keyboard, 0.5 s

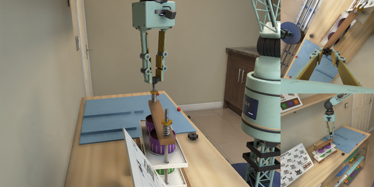R 43 199 790, 0 100 0, -83 0 -56, 37. Camera 486, -1 32 95, 100 3 0

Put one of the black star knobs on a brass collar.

> f8 x6
